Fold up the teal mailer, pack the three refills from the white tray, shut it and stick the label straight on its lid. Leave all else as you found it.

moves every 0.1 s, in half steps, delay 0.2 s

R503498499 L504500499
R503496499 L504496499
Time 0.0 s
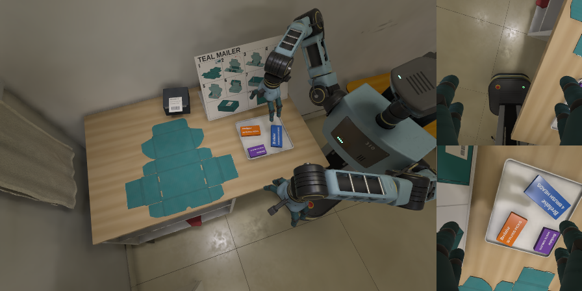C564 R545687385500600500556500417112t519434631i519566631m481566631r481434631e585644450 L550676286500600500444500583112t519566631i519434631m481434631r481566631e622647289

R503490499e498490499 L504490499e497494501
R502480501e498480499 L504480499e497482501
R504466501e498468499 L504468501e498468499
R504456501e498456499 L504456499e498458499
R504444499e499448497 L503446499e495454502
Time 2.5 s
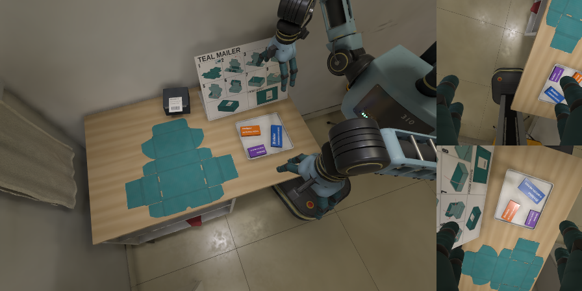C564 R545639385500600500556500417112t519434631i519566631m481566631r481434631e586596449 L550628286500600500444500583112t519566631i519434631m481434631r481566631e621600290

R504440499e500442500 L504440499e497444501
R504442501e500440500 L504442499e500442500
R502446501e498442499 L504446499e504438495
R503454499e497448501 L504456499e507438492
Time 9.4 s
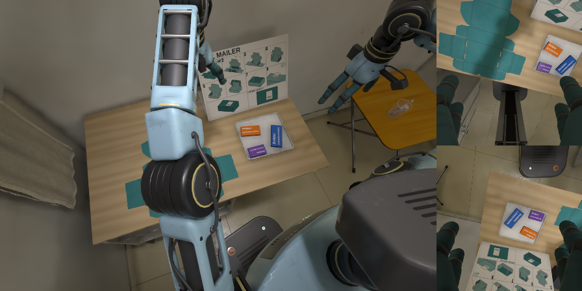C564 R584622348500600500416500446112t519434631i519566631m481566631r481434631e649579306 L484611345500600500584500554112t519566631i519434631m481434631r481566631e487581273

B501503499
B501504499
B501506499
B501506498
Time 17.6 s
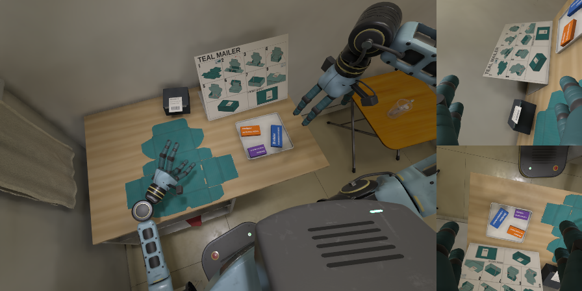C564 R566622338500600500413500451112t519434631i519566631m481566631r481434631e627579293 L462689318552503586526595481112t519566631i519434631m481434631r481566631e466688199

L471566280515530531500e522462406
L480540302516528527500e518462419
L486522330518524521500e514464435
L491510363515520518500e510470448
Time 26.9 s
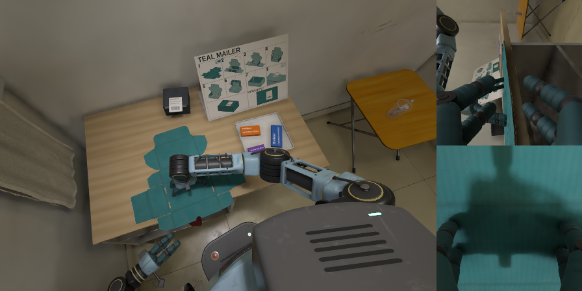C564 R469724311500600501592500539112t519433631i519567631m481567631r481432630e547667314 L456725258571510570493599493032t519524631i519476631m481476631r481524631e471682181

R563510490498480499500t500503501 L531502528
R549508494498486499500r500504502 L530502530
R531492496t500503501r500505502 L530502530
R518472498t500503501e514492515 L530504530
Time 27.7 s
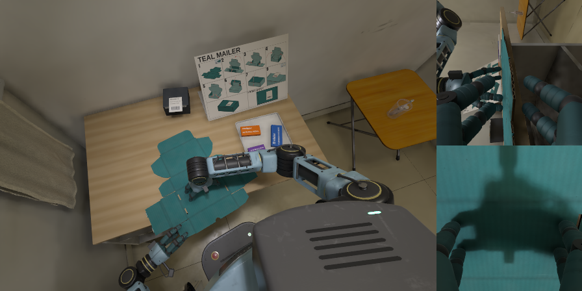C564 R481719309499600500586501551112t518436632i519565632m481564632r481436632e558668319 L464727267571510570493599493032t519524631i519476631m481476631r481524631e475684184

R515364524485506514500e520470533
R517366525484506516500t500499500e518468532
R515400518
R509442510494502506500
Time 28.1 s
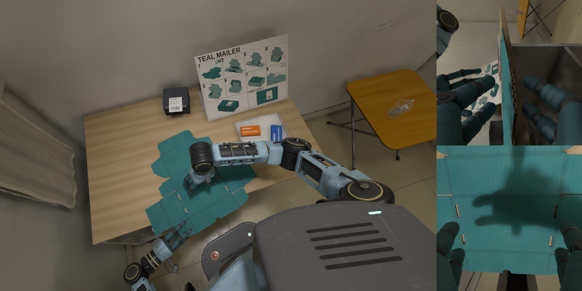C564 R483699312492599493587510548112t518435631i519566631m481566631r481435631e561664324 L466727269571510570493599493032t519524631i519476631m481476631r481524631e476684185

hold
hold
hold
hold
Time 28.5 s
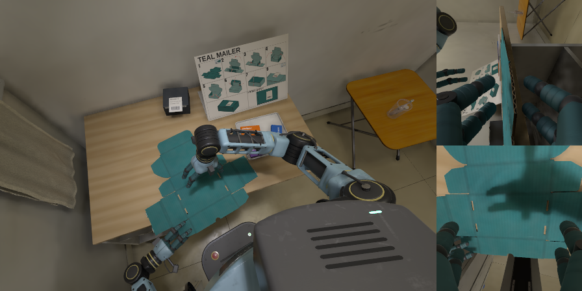C564 R484690314488599490587515547112t518434631i519566631m481566631r481435631e562662325 L466727269571510570493599493032t519524631i519476631m481476631r481524631e476684185

R528508518483504517500t500512500i500487500m500488500r500511500 L503498497499498502500t500495500i500505500m500505500r500495500
R554516538468506536500 L505498493
R578522555455510550500t500511500i500488500r500511500 L505498493t500495500i500505500m500505500r500495500
R589524561451510555500t500511500i500489500m500491499r500510499 L506498494500498500500t500495500i500505500m500505500r500495500
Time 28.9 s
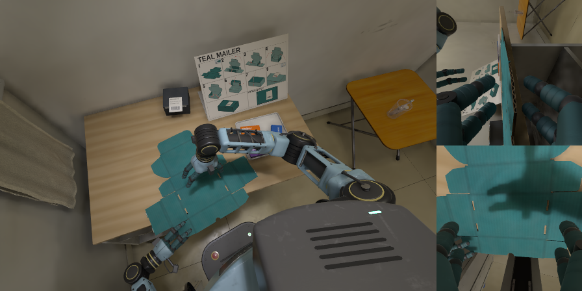C564 R485690315484598486587520545105t518440632i519561631m481561632r481439632e569664325 L466727268571511570492599493028t519522631i519478631m481478631r481522631e476684184

R588526563451512555500t500512500i500488500m500490499r500510499 Lt500495500i500505500m500505500r500495500
R586526562451512555500t500511500i500488500m500489500r500511500 Lt500495500i500505500m500505500r500495500
R584528563450512557500t500511500i500489500m500489500r500511500 Lt500494500i500505500m500505500r500495500
R584528563450512557500t500511500i500488500m500488500r500512500 Lt500495500i500505500m500505500r500495500
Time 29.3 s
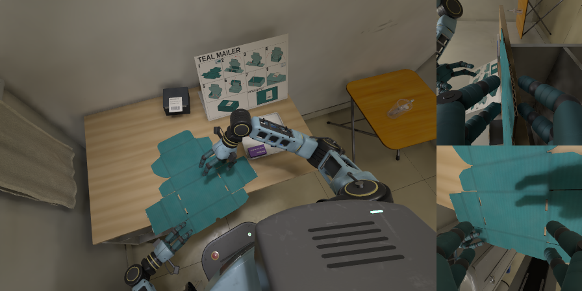C564 R498694323456582463577555531076t518455631i519547631m481549631r481452631e594669319 L467727268570511571492599492016t519516631i519484631m481484631r481517631e477683184

R584530563450512557500t500512500i500488500m500489500r500511500 Lt500495500i500505500m500505500r500495500
R583534559451512555500t500505500i500490500m500488500r500512500 Lt500494500i500505500m500505500r500495500
R570550548458510547500t500505500i500495500m500495500r500505500 Lt500494500i500505500m500505500r500495500
R553562536468508537500i500497500m500495500r500505500 Li500505500m500505500r500495500
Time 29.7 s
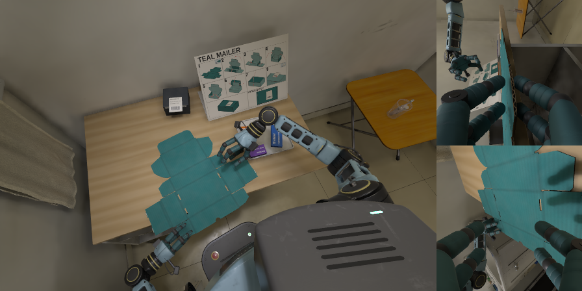C564 R511697333432552447557582507050t518468631i519534631m481536631r481464631e605672310 L467727268570511571492599492004t519510631i519489631m481489631r481511631e477683184

R531554519479504522500t500505499i500495499m500496499r500504499 Lt500500499i500501500m500501500r500495500
Rt500509498i500486497m500487497r500513497 L501500498498500499500t500487493i500518490m500518490r500483491
Rt500500499i500499500m500498500r500501500 L501494498488500492500t500475484i500534476m500534476r500468477
Rt500497501 L500488500475498481500t500468477i500543461m500543461r500459462
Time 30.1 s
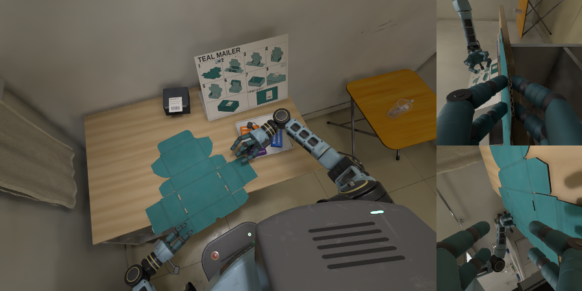C564 R519705339422527443539591490040t518472631i519528631m481530631r481470631e603675307 L467727268570511571492599492000t519507632i519491632m481491632r481508632e477683184

Ri500507501 L497478501453498464500i500542462m500542462r500460463
Rt500498501 L496470505431496448500t500470478i500541463r500461464
R501500498i500502500r500499500 L492464510416496439500i500541464
Rm500501500 L490464516409494434500
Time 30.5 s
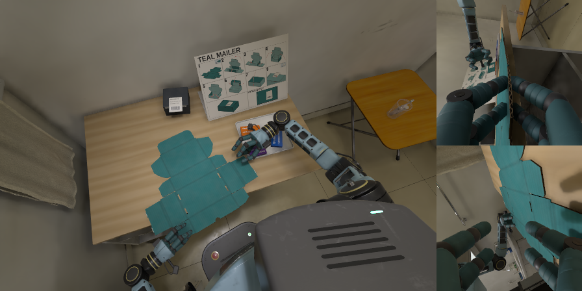C564 R519706339422526443539592489041t518471631i519528631m481528631r481472631e602675308 L467725268571514569504597477000t519505630i519493630m481493631r481505630e476683182

L487468519405492433500
L486472523403488432500
L484476526402486434500
L484478528402486436500
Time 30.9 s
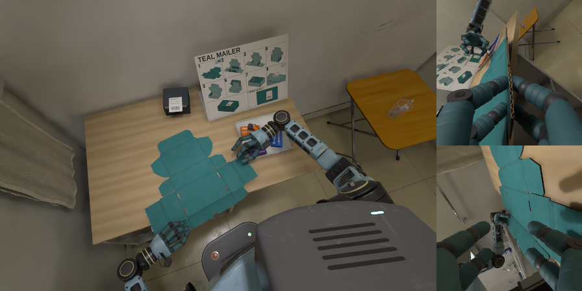C564 R519706339422526443539592489042t518471631i519529631m481529631r481471631e602675308 L465719270575521563535568435000t519506630i519494630m481493631r481505630e469682181

L481482529401486438500
L482482528406488442500
L485472518435494462500
L490456503474502484500
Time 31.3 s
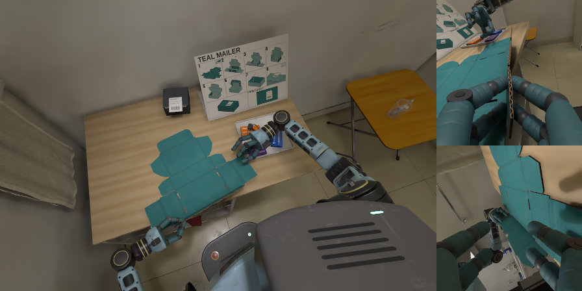C564 R519706339422526443539591489042t518471631i519529631m481529631r481471631e602675308 L463716275579526555555511417000t519506630i519494630m481493631r481505630e460682185

L496438492511512506500
L498426482533518516500
L498418480542524519500
L496414482542526519500
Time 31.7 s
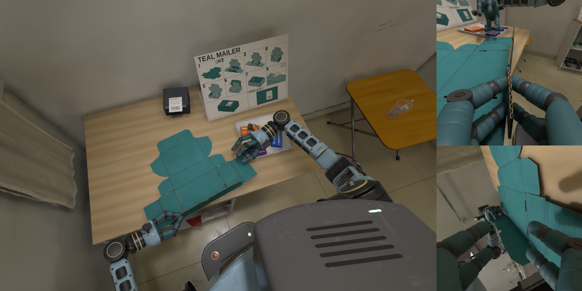C564 R519706339422526443539591489042t518471631i519529631m481529631r481471631e602675308 L461709276582527550553494416000t519505630i519494630m481493631r481505630e456681185

L493410483541526516500
L493414483537526515500
L496436488528520510500
hold
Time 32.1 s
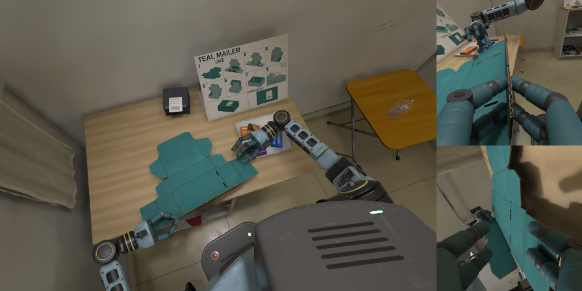C564 R519706339422526443539591489042t518471631i519529631m481529631r481471631e602675308 L460696273586525545541519411000t519505630i519493630m481493630r481505630e453680184

hold
hold
L501498498
hold
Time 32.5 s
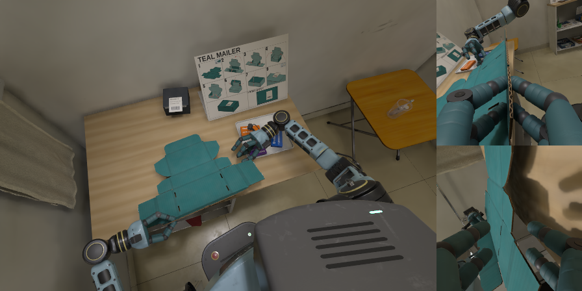C564 R519706339422526443539591489042t518471631i519529631m481529631r481471631e602675308 L460690272588525541534528410000t519505630i519493630m481493630r481505630e452679185

hold
hold
R499500497
hold
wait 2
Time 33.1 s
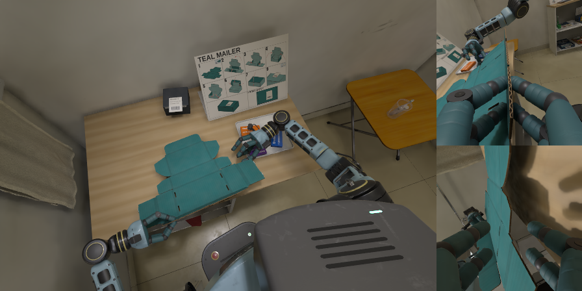C564 R519706339422526443539591489042t518471631i519529631m481529631r481471631e602675307 L460689272588524541534529410000t519505630i519493630m481493630r481505630e452680185

R501498498
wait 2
R465510492495494502500
R432522482492488504500
R416526475492486504500
R422522468496490501500
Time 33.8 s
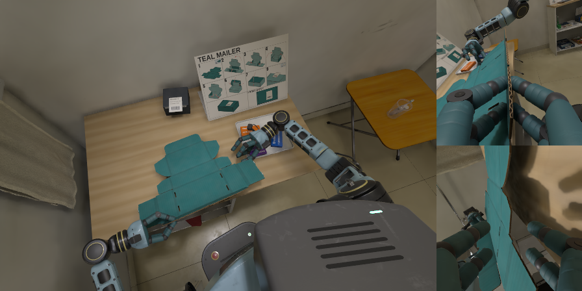C564 R517707338423525442538592489042t518471631i519529631m481529631r481471631e598676309 L460689272588524541534529410000t519505630i519493630m481493630r481505630e452680185

R440516464
R455512465
R471508473500500500500 Lt500471479
hold
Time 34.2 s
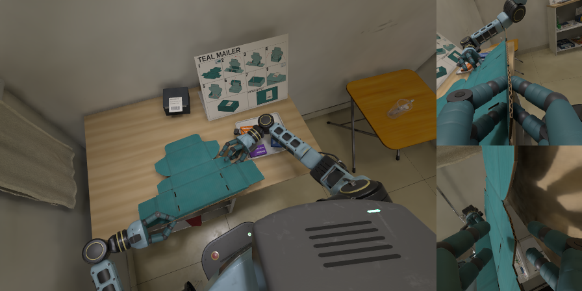C564 R504711334426523437538592488042t518471631i519529631m481529631r481471631e590678309 L459690272588524541534529410000t519505630i519493630m481493630r481505630e452680185

hold
hold
hold
hold
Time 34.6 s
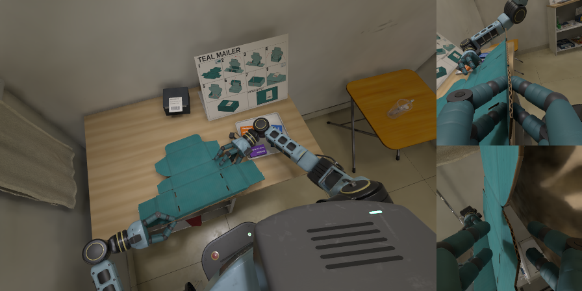C564 R502712331426522436538592488042t518471631i519529631m481529631r481471631e589679309 L460690272588524541534528410000t519505630i519494630m481493630r481505630e452680185

Rt500506500i500495500m500495500r500505500
hold
Rt500506500m500495500r500505500
Rt500506500i500495500m500495500r500505500
Rt500506500i500495500m500495500r500505500
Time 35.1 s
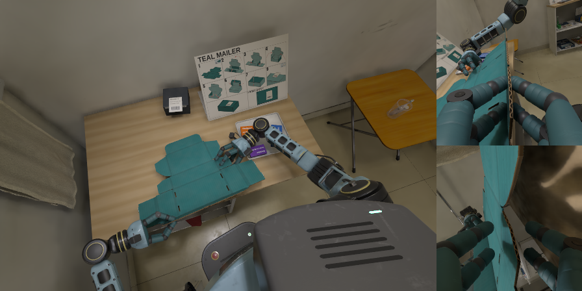C564 R502712331426522437538592488033t518476631i519525631m481525631r481475631e589679309 L460689272588524541534529410000t519505630i519493630m481493630r481505630e452680185

Rt500506500i500495500m500495500r500505500
Rt500506500i500495500m500495500r500505500
Rt500506500i500495500m500495500r500505500
Rt500506500i500495500m500495500r500505500
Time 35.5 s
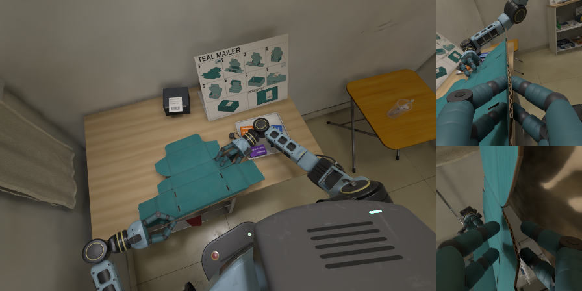C564 R502712331426522437538592488020t518483631i519520631m481519631r481480631e589679309 L460689272588524541534529410000t519505630i519493630m481493630r481505630e452680185

Rt500506500i500495500m500495500r500505500
Rt500506499i500495500m500495500r500505500
Rt500506499i500495500m500495500r500505500
Rt500500499i500495500m500495500r500505500
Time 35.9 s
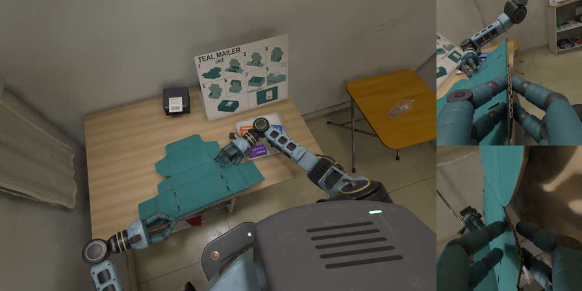C564 R502712331426522437538592488008t518490632i519514631m481514631r481486631e589679309 L460690272588524541534529410000t519505630i519493630m481493630r481505630e452680185

Rt500499500i500495500m500495500r500505500
Ri500495500m500495500r500505500
Ri500495500m500495500r500505500
Ri500499499m500498499r500502499
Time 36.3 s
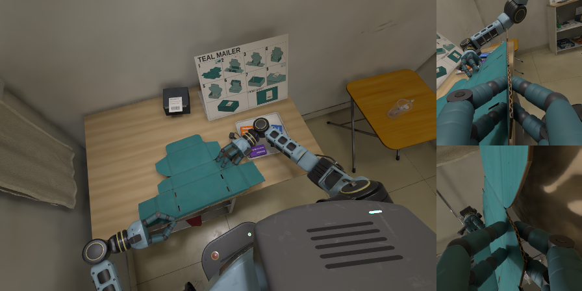C564 R502712331426522437538592488002t518490631i519509631m481509631r481491631e589679309 L460690272588524541534528410000t519505630i519493630m481493630r481505630e452679185

Rt500513494i500482490m500481490r500519490
Rt500524485i500467475m500466474r500535474
Rt500530478i500459463m500458462r500543461
R504494501513502507500t500528480m500460463r500542462 L501502498
R508484503535504521500t500527481m500460464r500541463 L501508498
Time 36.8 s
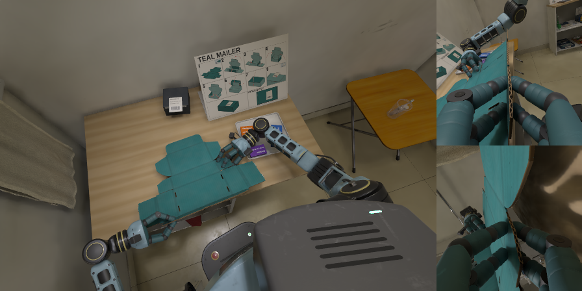C564 R502712331426522436538592488000t518494629i519506630m481506630r481493630e589679309 L460690272588524541534528410000t519505630i519493630m481493630r481505630e452680185

R511474504560506536500t500526482 L501514498
R515468501575506545500 L501518496
R518464498586504551500 L501520498496500499500
R519464494592502553500 L500520500489498496500
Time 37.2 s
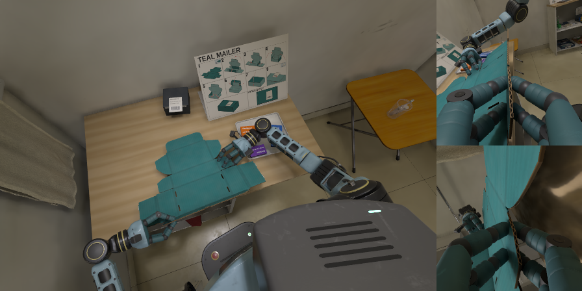C564 R502709332421526444524596510000t518494629i519507630m481505630r481493630e594680305 L460691272588524541534529410000t518505630i519494630m481493630r481505630e452680185

R521464488595500555500 L497520503480498491500
R522466485595498555500 L495520507469496487500
R524470481598494553500 L494520511459496484500
R525474477597490551500 L493520513455494484500
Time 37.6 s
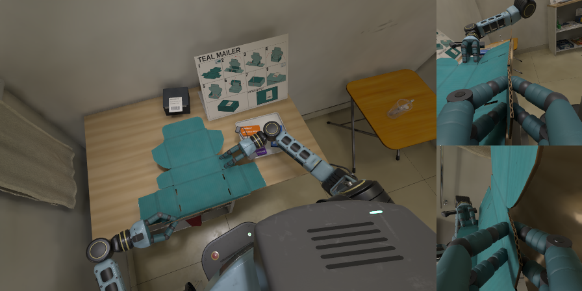C564 R504704331414526457501587550000t519495629i519507630m481505630r481493630e603681296 L460694273588525540535522409000t518506630i519494630m481493630r481505630e451680186

R521482476594488548500 L492520512452494485500
R519492475589486544500 L492522512450494485500
R515500476584482538500 L492520512450494485500
R512504477580480532500 L493518513450494485500t500471480m500542461r500461463
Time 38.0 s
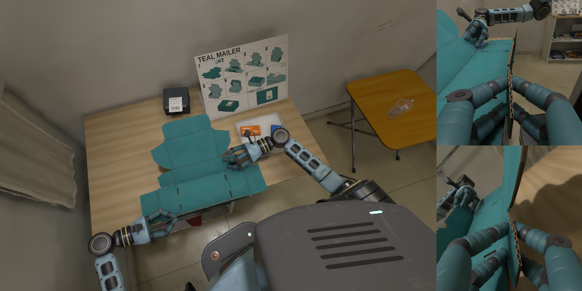C564 R507700327409522465479549585000t519494629i519507630m481505630r481493630e607682287 L459698275589526536538498408000t518506630i519494630m481493630r481505630e448680189

R512504479577480529500 L493514513450494487500
R512502479575480526500 L493510513450494487500
R512502479576480525500 L492508512448494486500
R510502478577480523500 L492506510450494487500
